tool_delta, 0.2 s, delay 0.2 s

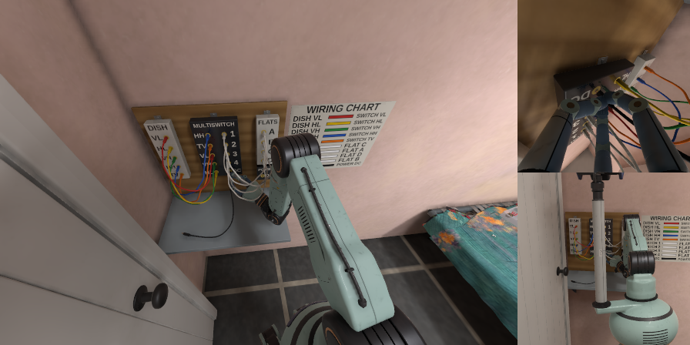R -115 538 544, -78 -29 56, -51 -22 -83, 0, tips 0 -2 142, 9 2 146, -9 3 146. Base. Head -25 43. Camera 1544, 0 69 73, 100 0 0

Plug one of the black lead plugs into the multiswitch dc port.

R500493506503500500539t500522483i464482466m535482467 B500500500
